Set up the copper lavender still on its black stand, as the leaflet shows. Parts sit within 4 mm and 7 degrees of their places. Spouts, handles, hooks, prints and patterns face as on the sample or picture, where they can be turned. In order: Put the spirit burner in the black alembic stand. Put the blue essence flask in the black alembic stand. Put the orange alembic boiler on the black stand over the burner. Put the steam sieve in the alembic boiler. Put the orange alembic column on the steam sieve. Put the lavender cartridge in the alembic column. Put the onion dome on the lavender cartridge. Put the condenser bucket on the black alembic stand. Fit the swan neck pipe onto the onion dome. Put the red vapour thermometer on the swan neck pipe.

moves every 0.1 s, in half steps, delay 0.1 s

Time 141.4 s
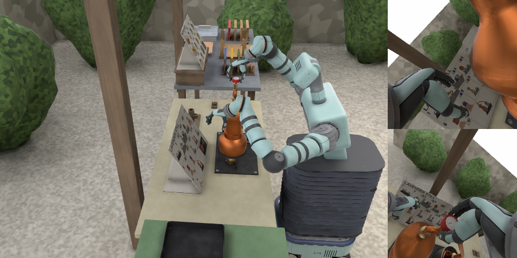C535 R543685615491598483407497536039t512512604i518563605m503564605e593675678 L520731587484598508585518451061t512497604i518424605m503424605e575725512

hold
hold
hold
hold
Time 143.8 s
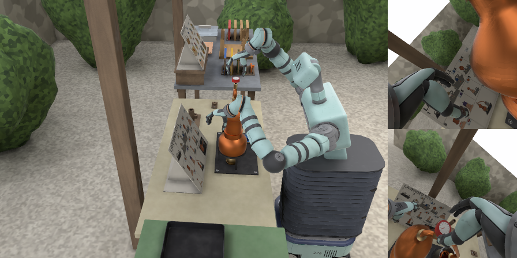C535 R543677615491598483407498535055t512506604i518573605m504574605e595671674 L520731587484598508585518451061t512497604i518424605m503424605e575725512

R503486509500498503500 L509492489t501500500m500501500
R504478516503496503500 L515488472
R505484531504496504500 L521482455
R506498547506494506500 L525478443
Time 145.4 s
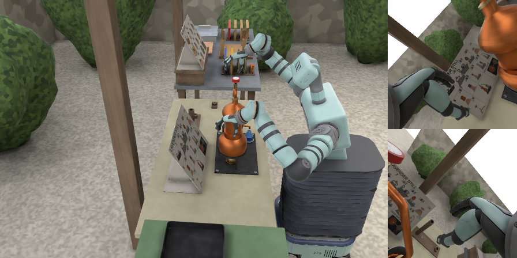C535 R543692656474596502404474507055t512506604i518573605m504574605e597693715 L530723563484598508585518451061t513498604i518424605m503425605e594719494

hold
hold
hold
hold
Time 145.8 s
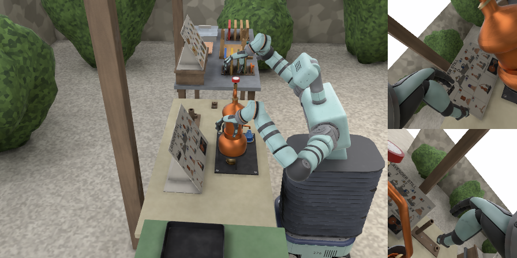C535 R543692656474597502404474508055t512506604i518573605m504574605e597693715 L530724563484598508585517451061t513498604i518424605m503425605e594719494

L503496500
hold
hold
hold
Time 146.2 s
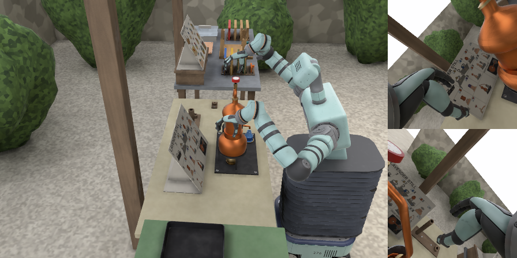C535 R543692656474597502404474508055t512506604i518573605m504574605e597693715 L530723562484598508585518450061t513498604i518424605m503425605e594719494

done
